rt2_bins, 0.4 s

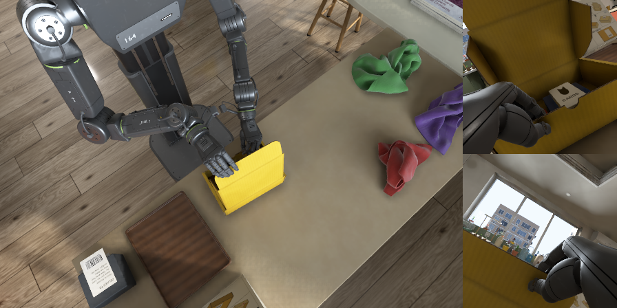R 548 -51 264, 75 15 -64, 66 -17 73, 0, tips 13 33 104, 18 42 105, 2 43 104, -10 43 102, -22 47 91. L 456 56 60, 18 -42 -89, -95 14 -26, 0, tips 14 -36 103, 18 -45 105, 4 -44 105, -11 -44 101, -23 -44 92. Base. Camera 758 -172 944, -33 19 -92, 61 79 -6

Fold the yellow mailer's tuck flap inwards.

0 120 129 120 116 94 137 255 128 127 129 128 128 128 128 125 127 128 128 128 128 128 128 128 128 128 128 128 128 254 127 129 129 128 128 128 128 128 128 128 129 128 128 128 128 128 128 128
